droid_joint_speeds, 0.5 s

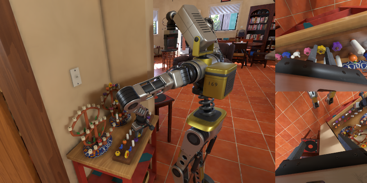R joints 151 27 -108 93 -36 101 -118, 327 -97 1329, 0 0 -100, 0 100 0, 110. L joints 71 79 -126 125 29 -45 72, 281 321 801, 26 -2 -97, 7 100 0, 26. Torso joints 475. Base. Camera -334 864 1456, 68 -62 -38, -69 -72 -6

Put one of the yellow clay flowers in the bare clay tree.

[0.00, 0.00, 0.00, 0.00, 0.00, 0.00, 0.00, 0.00, 0.33, 0.39, 0.26, 0.07, 0.78, -0.17, -0.85, 0.80, 0.000, 0.000, 0.000, 0.000]
